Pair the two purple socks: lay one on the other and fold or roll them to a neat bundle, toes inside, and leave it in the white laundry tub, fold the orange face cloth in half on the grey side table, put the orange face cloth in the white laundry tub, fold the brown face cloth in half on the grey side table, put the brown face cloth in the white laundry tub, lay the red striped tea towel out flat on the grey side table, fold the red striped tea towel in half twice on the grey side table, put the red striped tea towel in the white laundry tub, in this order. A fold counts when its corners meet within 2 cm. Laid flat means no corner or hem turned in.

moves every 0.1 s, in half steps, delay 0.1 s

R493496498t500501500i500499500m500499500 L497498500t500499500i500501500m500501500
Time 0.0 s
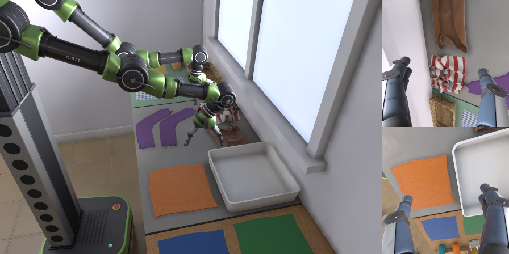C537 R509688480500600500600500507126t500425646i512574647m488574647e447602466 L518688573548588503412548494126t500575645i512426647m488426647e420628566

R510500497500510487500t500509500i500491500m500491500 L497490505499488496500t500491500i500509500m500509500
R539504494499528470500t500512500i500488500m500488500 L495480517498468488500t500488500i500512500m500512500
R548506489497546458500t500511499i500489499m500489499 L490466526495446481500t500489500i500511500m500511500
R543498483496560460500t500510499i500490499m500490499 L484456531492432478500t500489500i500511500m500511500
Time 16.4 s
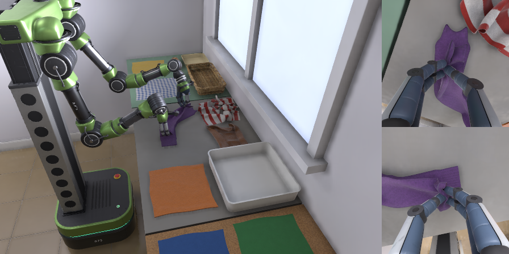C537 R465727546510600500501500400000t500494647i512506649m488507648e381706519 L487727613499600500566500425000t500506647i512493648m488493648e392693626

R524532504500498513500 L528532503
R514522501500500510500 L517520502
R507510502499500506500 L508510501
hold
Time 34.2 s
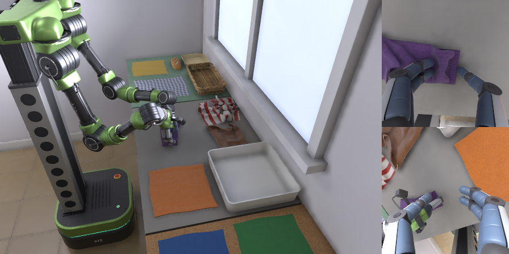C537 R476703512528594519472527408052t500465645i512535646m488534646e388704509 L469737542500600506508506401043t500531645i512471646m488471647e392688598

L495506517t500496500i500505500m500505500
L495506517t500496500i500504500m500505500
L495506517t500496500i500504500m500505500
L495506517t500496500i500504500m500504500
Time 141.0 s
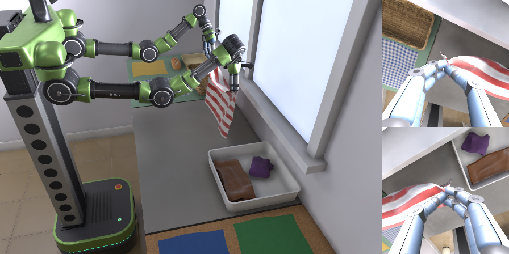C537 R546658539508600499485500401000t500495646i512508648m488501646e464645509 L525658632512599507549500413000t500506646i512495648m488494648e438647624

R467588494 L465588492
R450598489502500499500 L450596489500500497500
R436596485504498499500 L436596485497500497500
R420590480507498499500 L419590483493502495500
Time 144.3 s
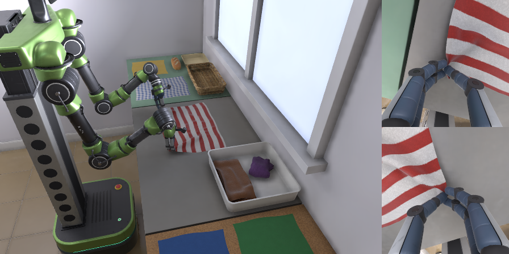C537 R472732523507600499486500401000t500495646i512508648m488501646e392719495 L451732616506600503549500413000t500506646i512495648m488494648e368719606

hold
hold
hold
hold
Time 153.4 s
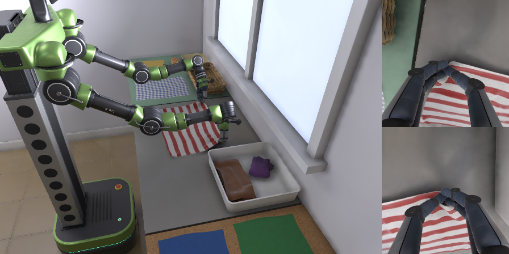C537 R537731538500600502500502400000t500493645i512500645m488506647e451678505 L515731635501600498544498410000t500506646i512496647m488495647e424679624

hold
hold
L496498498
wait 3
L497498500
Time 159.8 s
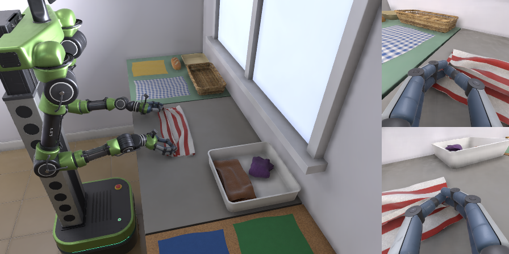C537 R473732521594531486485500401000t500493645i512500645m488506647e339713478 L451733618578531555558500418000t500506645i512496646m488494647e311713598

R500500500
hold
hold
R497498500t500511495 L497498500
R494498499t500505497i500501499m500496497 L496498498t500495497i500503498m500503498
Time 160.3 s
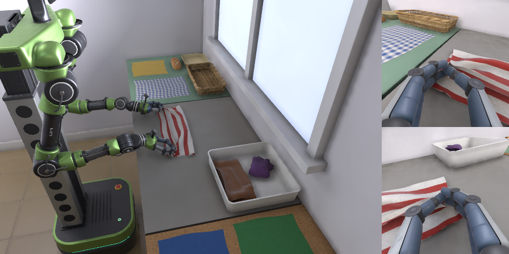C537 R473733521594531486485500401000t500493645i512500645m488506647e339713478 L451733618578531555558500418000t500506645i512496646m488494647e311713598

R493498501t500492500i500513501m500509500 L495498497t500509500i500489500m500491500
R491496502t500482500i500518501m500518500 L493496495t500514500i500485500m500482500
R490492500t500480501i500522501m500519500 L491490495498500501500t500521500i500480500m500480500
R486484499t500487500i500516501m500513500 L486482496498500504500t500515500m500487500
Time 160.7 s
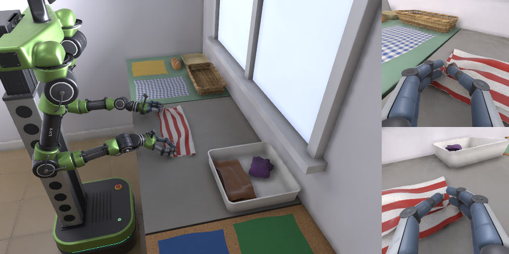C537 R472732521594531486485500401016t500482645i512513646m488517647e338713477 L450732618578531555558500418015t500516645i512485646m488483647e311713599

R479466496 L479466496496500508500
R473448499t500498500i500505500m500503500 L476450502494500515500m500498500
R478432520500500510500t500495500i500507500m500506500 L490440519484496521500t500508500i500492500m500492500
R489424550504500520500m500505500 L511438542471494528500t500507500
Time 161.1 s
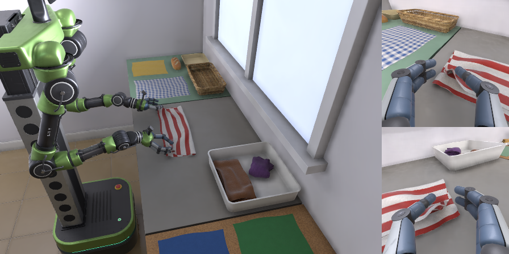C537 R468726521594532486485500401037t500473645i512526647m488526647e336711475 L447727618576537554557501418037t500528645i512474646m488474647e309712599

R508420586505502535500 L531434570460494533500
R521422612508502545500 L540428591454500535500
R528422627508504551500 L523414608458506537500
R526424628509502552500 L500404614466514535500
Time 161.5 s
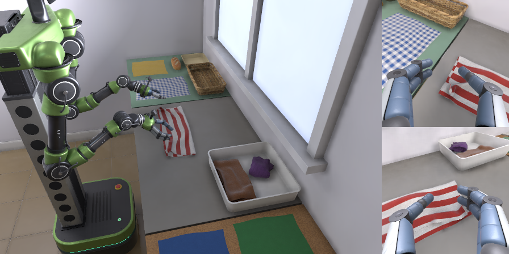C537 R470714535586549487485500401045t500468645i512531647m488531647e350716476 L451716629566561544560494420050t500534645i512467646m488467647e325717593

R520436610507502543500 L475410603480516529500
R511450584505500535500 L465426580489514522500
R505470547 L471454547496508514500
hold
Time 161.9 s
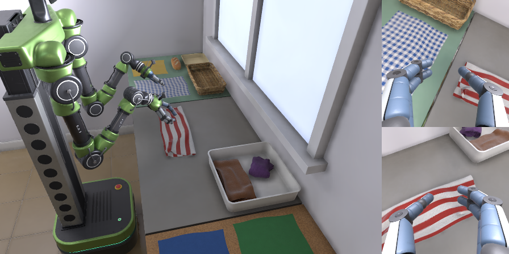C537 R473705553572569488483500401046t500468645i512531647m488531647e378721496 L449703645559575531554492416050t500534645i512467646m488467647e354721603

hold
R499498498501500502500 L497498497
L499500498501500502500
L499500498
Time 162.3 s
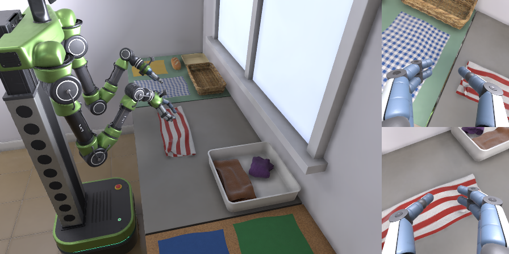C537 R473703554570571488484500401046t500468645i512531647m488531647e382720500 L447701646557576530553493416050t500534645i512467646m488467647e357720606

hold
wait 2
R496498495 L499498496
hold
hold
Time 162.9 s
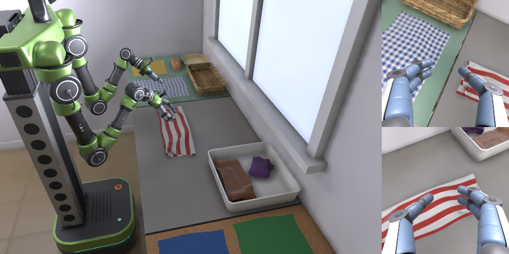C537 R473703554570571488484500401046t500468645i512531647m488531647e382720500 L447701646557576530553494416050t500534645i512467646m488467647e358720606

hold
hold
R496516485503500513500t500508500i500491500m500492500 L504516471493500511500t500492500i500508500m500509500
R496534473504500527500t500501500i500499500m500499500 L510536443489500522500t500488500i500511500m500512500
R494548461507500538500t500505499i500496499m500496499 L516550418484498531500t500488500i500511500m500512500
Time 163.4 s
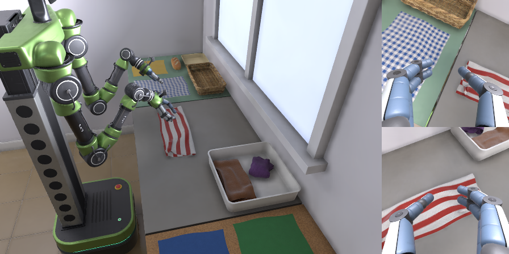C537 R473704554569572488484500401042t500470645i512529647m488529647e382720500 L447702645556577530554494416047t500532645i512469646m488468647e358720606

R496552457507500541500t500505500i500495500m500495500 L518556411484498534500t500498500i500501500m500502500
R493552457507500543500t500504500i500495500m500495500 L518556411482498532500t500495498i500504499m500505498
R494552458507500543500t500504500i500496500m500496500 L518558414482500532500t500499500i500500501m500501500
R493552459507500543500t500504500i500495500m500495500 L518558414482500532500t500495499i500504499m500504499
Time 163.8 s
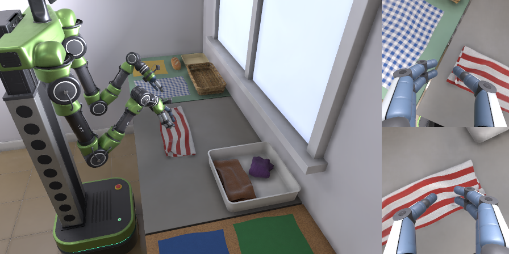C537 R472713547551586492484500401031t500476645i512524647m488524646e384720499 L450711631541589523555496417028t500523645i512477646m488478646e360720605

R494550458508500542500t500503499i500497499m500497499 L516558412481500534500t500493499i500505499m500506499
R494552458507500543500t500502500i500498500m500498500 L518558411481500534500t500500501i500503500m500501500
R494552458506500542500t500502500i500498500m500498500 L518558414482498532500t500500501i500501500m500501500
R495554465506500536500t500506499i500496499m500496499 L515558423484500528500t500503501i500499501m500498501
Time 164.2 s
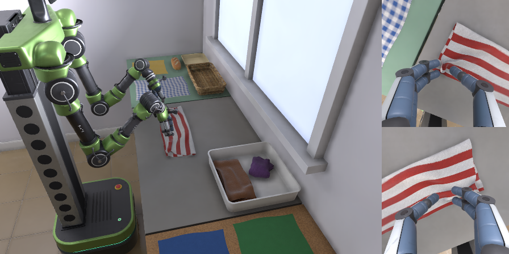C537 R470722540528596496484500401023t500479645i512520646m488520646e388719498 L453721616523597513556498417018t500517644i512481646m488483646e364719604

R494552474506500529500t500501500i500499500m500499500 L512556436488500523500
R496552485502500519500t500498501 L507554458491500515500
R495546491t500497501 L502548480
R497534484500500503500m500501501 L494534505
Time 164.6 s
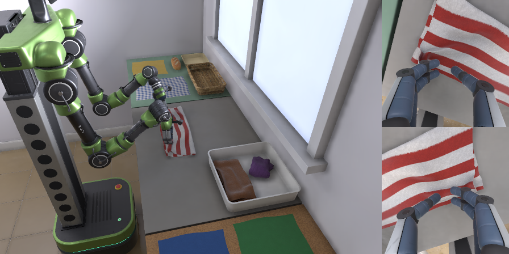C537 R469731536510600499484500401019t500481645i512518646m488518646e390719497 L455731605508600506557501418022t500520645i512480647m488481646e367719603

R497518471 L489520524
R498506456 L482506541
R497502443 L478502552
R500500436 L475498559
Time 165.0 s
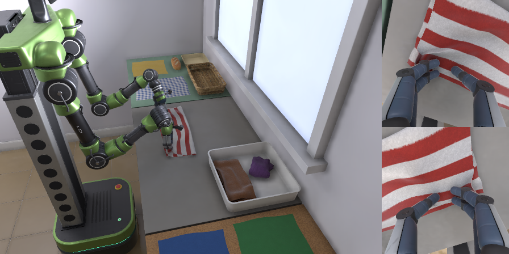C537 R469736532508600499484500401021t500480645i512518646m488519647e387720496 L454736607507600505557500418022t500520645i512480647m488481646e365719603

R498498434 L472500561
R498496434 L474496560
R498492437 L474492560
R499478444 L477476555
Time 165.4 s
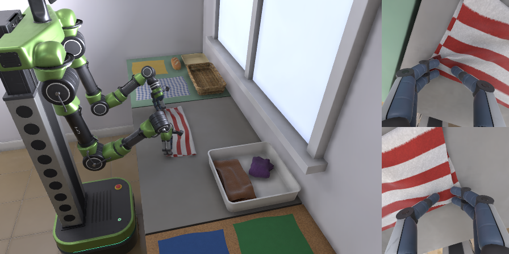C537 R469736521509600499484500401021t500480645i512518646m488519647e386720494 L450736617507600505557500418022t500520645i512480647m488481646e363720605

R501460463t500496500i500505500m500504499 L483458552502500499500t500505500i500496500m500495500
R511444507t500488500i500513500m500512499 L495442551502500493500t500507500i500494500m500493500
R518438555499498498500m500511500 L507432553504498486500i500494500
R527438599499496498500 L518430557506498482500
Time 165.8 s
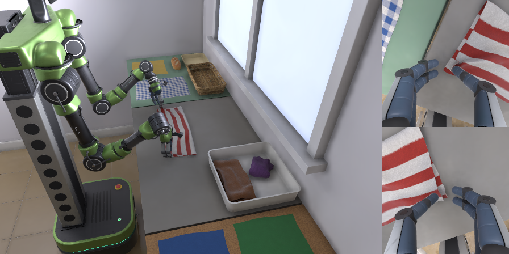C537 R470730514509600499484500401031t500475645i512523646m488523646e388720493 L447730626508600505557500418029t500524645i512477647m488478646e365719607

R532440626 L522430559508498478500
R534440637500496497500 L525430562508498475500m500499500
R535440642500496497500m500501500 L526430561508498475500
R532440641500496497500 L526430561508498475500
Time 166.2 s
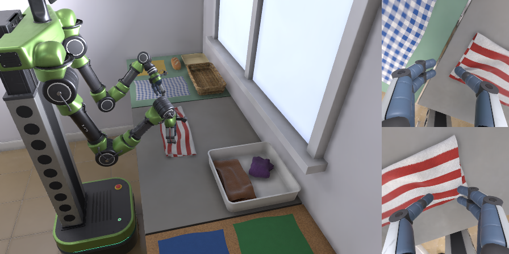C537 R475721533509600498486499401045t500468645i512531646m488530647e400717499 L451719636520598509557496418036t500527645i512474647m488474646e370718612

R534440640500496497500 L526430561508498475500
R534440640502494496500 L526432561508498475500
R534442637 L527432558508498475500
R528450617 L522442549508498478500
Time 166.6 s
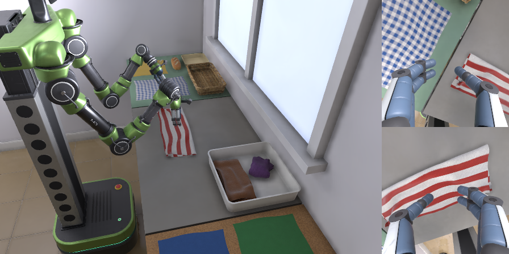C537 R481711556511599498488499401046t500468645i512531646m488531647e413710511 L456707647533593514557491419036t500527645i512474647m488474647e375715618

R522460590502498499500 L516454539506498482500
R512474552502498499500 L510472522
R505486525
L500494500
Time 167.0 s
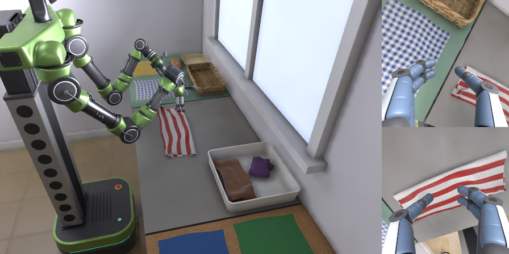C537 R485704574511599498490499400046t500468645i512531646m488531647e420703522 L460699655543589517557488419036t500527645i512474647m488474647e378713622

hold
hold
hold
L503520469492484512500t500492500i500509500m500508500
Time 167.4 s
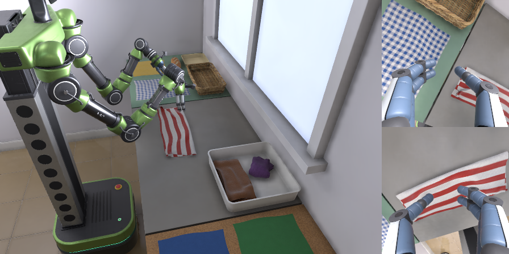C537 R485703575512599499490500400046t500468645i512531646m488531647e420702522 L460698655543588517557488419036t500527645i512474647m488474647e378713623

L509544441480466524500t500498500i500502500m500502500
L512562416474450534500t500494499i500505499m500505499
L512566410471446537500t500495500i500505500m500505500
L511568409472446538500t500496500
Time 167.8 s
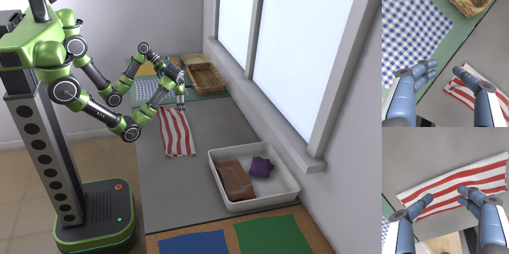C537 R486703575512599499490500400046t500468645i512531646m488531647e420702522 L461706646528595514573489433026t500521645i512479646m488479646e379714619

L511568412472446535500t500497500i500504500m500504500
L509570416476450530500t500497499
L506570418480456524500t500493498i500505498m500505498
L502572423487466516500t500499500i500501500m500501500
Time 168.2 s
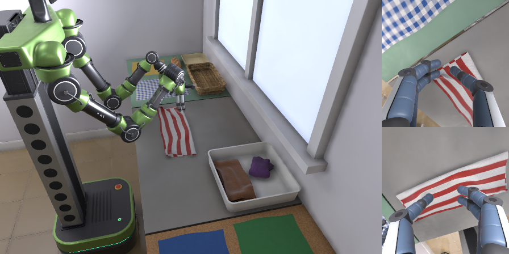C537 R486703575512599499490500400046t500468645i512531646m488531647e420702522 L463718631505600504591497459016t500517645i512484646m488483646e380715612

L500572433493476508500t500498499i500503499m500503499
L497568451497484503500t500503502i500499501m500499501
L495562468
L490550485i500498501
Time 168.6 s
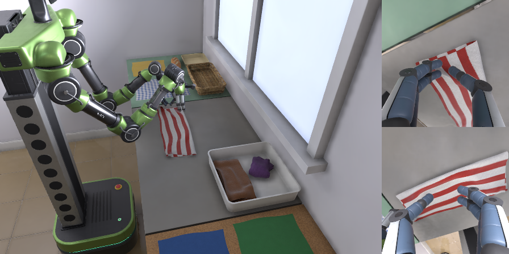C537 R486703575512599499490500400046t500468645i512531646m488531647e420702522 L463730621499600500596501473014t500516645i512485646m488485646e375717607

L485538494t500501500
L474522500
L464508503
L455502505502500499500
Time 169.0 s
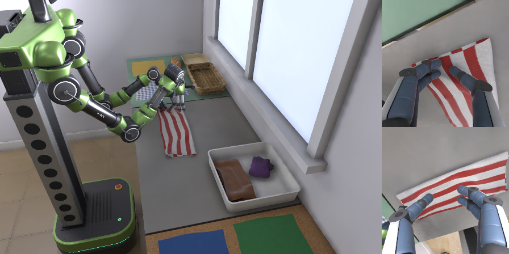C537 R486703575512599499490500400046t500468645i512531646m488531647e420702522 L460736620499600500596500473016t500517645i512484647m488485646e369718605

L451498506
L448498506
L447498507
L447498507
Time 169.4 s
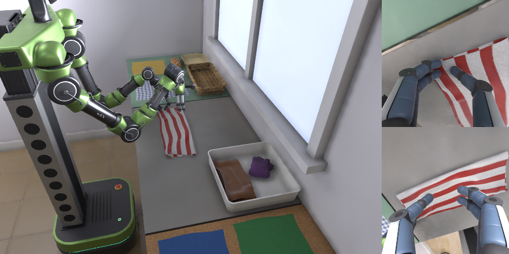C537 R485703575512599499490500400046t500468645i512531646m488531647e420702522 L452736621500600500596500473016t500517645i512484647m488485646e362720604

L448498506
L450490505
L454480507t500504500i500496500m500495500
L464458513502502499500t500510500i500490500m500489500
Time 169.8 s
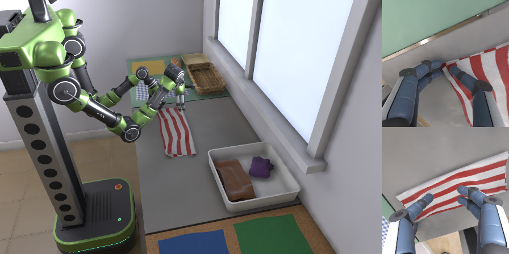C537 R486703575512599499490500400046t500468645i512531646m488531647e420702522 L444736622500600500596500473016t500517645i512484647m488484646e355721602

L480438526505506496500
L499418550510514490500m500494500
R499500498 L514408574514520486500
L525402591518524481500
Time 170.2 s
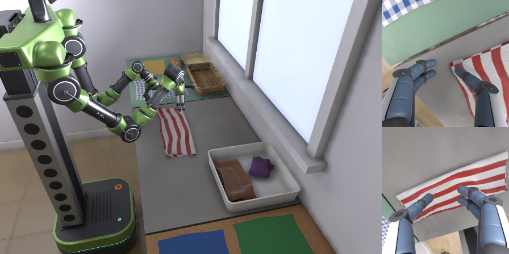C537 R486703575512599499490500400046t500468645i512531646m488531647e420702522 L441725628504600503595497469035t500527645i512475647m488474646e356720603

L529400600519526479500
L531400601521526478500
L529402600521526478500
L525416585518522481500
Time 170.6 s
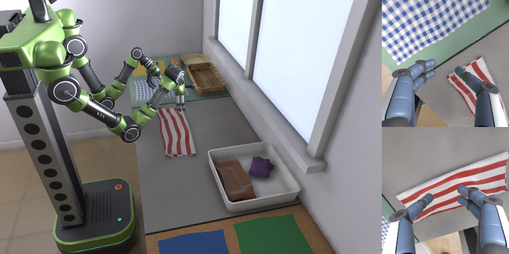C537 R486703575512599499490500400046t500468645i512531646m488531647e420702522 L446709645517598512589490455036t500527645i512474647m488474646e369718612

L519434565514518486500
L510460538508512491500
hold
hold
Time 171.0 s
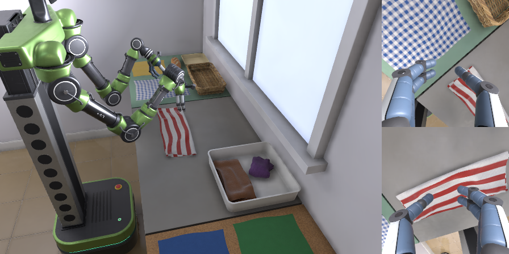C537 R486703575512599499490500400046t500468645i512531646m488531647e420702522 L450699655527595517583487445036t500527645i512474647m488474646e376714621

hold
L499498498
hold
R488508520500496500500 L484494515506498498500
R469522561500488500500 L459488548512496493500
R451538599501482502500 L435484579521494488500
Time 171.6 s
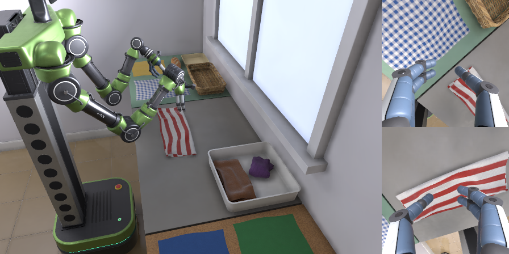C537 R485704575512599499491500400046t500468645i512531646m488531647e420702522 L450698656527595518582487445036t500527645i512474647m488474646e377714622

R441546620501478502500 L420480598524494485500
R439550624500478503500 L419482597527494486500
R441550620498478504500 L427482588524494488500
R445552614497480505500 L443484569520496489500
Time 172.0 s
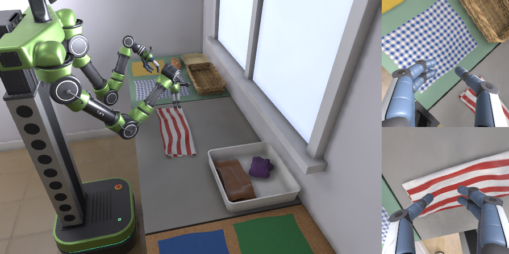C537 R477711593511599500502499400046t500468645i512531646m488531647e416702529 L438696671533589530583487446036t500527645i512474647m488474646e370715624

R451554604496480508500 L459488548515496493500
R456556595493484511500 L474492529
R460552584492486512500
R466544566492490509500
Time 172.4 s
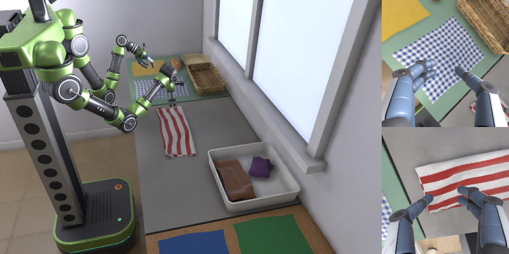C537 R468720612507600497514496401046t500468645i512531646m488531647e414699537 L431694681537584539584488447036t500527645i512474647m488474646e365716624

R475532549495492507500
R484520528
R492508512500498503500
hold
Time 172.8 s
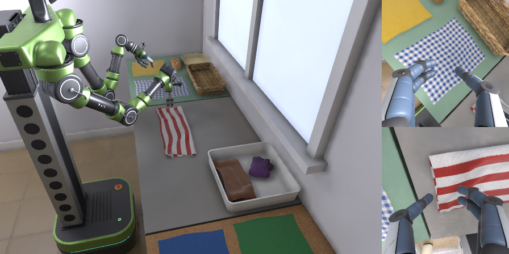C537 R464727622502600493519493402046t500468645i512531646m488531647e414694543 L430693682537584539584489447036t500527645i512474647m488474646e365716625

hold
R499498498
hold
R499502498
R499518498
R499538498
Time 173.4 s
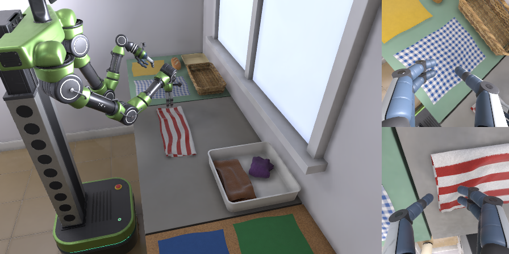C537 R463727622501600493519493402046t500468645i512531646m488531647e414694544 L430693682537584539584489447036t500527645i512474647m488474646e365716625

R499548498
R499546498
R497536497
R497524497
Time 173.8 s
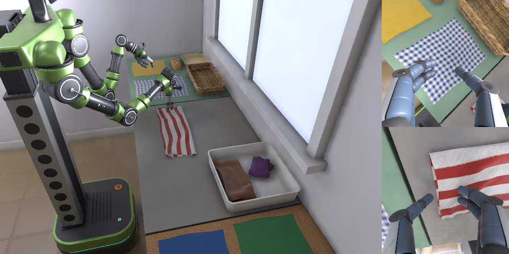C537 R463734622501600493519493402046t500468645i512531646m488531647e413695543 L430693682537584539584489447036t500527645i512474647m488474646e365716625

R499512498
R500504497t500504500i500497500m500496500
R501504494i500496500m500495500
R501504489t500504500i500496500m500495500
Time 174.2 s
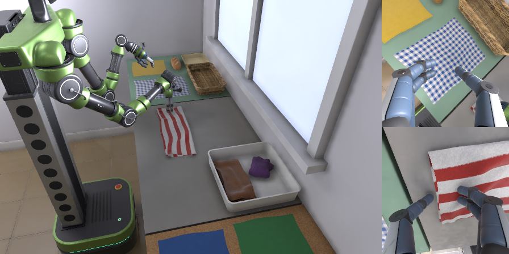C537 R463737622501600494519493402044t500469645i512531646m488530647e413696542 L430693682537584540584489447036t500527645i512474647m488474646e365716625

R500504484t500504500i500496500m500495500
R502504483t500504500i500496500m500495500
R502502483t500504500i500496500m500495500
R502502483t500504500i500496500m500495500
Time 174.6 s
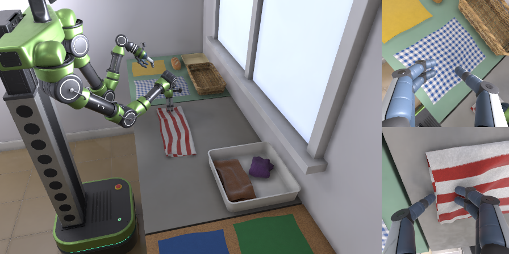C537 R464737621501600494519494402035t500473645i512526646m488524647e413696541 L430693682537584539584489447036t500527645i512474647m488474646e365716625

R502502483t500504500i500496500m500495500
R502502483i500496500m500495500
R502502483t500504501i500496501m500495500
R500502484i500496501m500495500
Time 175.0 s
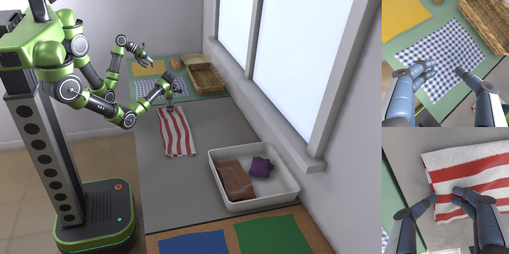C537 R464737619501600494519494402025t500477645i512521646m488518647e413697540 L430693682537584539584489447036t500527645i512474647m488474646e365716625

R500502484t500504500i500495500m500495500
R500504484t500505500i500494500m500495500
Rt500505500i500494500m500495500
R500502490t500504500i500495500m500495500
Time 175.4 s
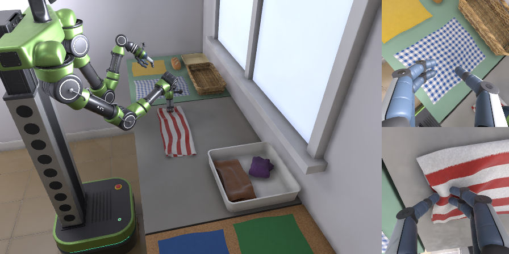C537 R464737617501600494519494402016t500481645i512516647m488512647e412698539 L430693682537584539584489447036t500527645i512474647m488474646e365716625

Rt500504500i500494500m500495500
R499500493t500504500i500494500m500495500
R500486490t500504500i500494500m500495500
R501470486t500504500i500494499m500495500
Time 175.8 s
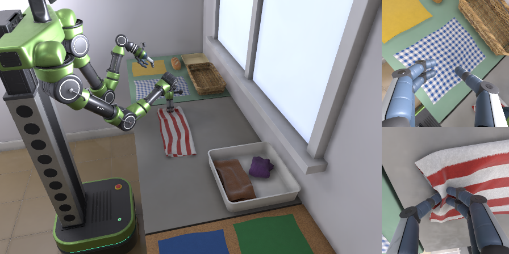C537 R465737616501600493519493402005t500486645i512509647m488507647e412699538 L430693682537584539584489447036t500527645i512474647m488474646e365716625

R501458486t500505500i500494499m500495500
R501458486t500505500i500494499
R501470489t500506500
Rt500504499i500497499m500495498
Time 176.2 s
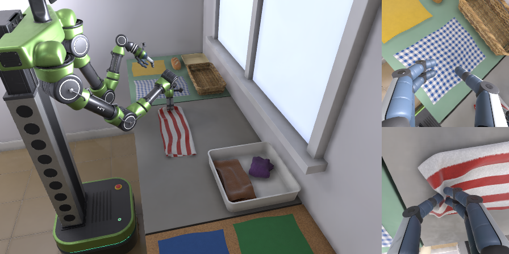C537 R465732615501600493519493402000t500488646i512505647m488504648e413698538 L430693682537584539584489447036t500527645i512474647m488474646e365716625

R499494496t500510496i500492497m500491496
Rt500514493i500488495m500487494
Rt500516492i500487494m500486493
hold
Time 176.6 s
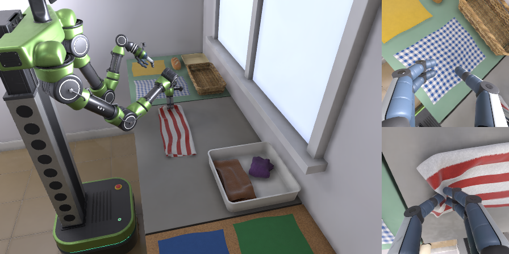C537 R465730614501600493519493402000t500490646i512504647m488503648e413698538 L430693682537584539584489447036t500527645i512474647m488474646e365716625

Rt500515493
hold
R501488492503500500500
R504456473510502502500
R509424451518506503500
R511404432524508504500
